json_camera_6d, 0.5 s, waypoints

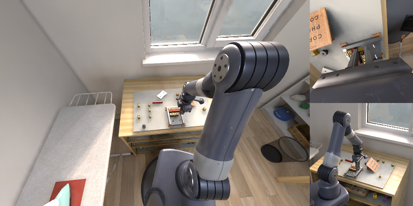R 185 56 745, 0 58 82, 10 81 -57, 19. Base. Head 15 55. Camera 724, 0 -57 -82
{"arm": {"position": [0.185, 0.056, 0.745], "rotation": [0.995, -0.077, 0.055, 0.095, 0.814, -0.573], "gripper": 0.019}, "base": [0.000, 0.000, 0.000], "head": [0.260, 0.958]}

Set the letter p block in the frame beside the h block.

{"arm": {"position": [0.182, 0.063, 0.755], "rotation": [0.996, -0.077, 0.054, 0.094, 0.813, -0.575], "gripper": 0.010}, "base": [0.000, 0.000, 0.000], "head": [0.260, 0.959]}
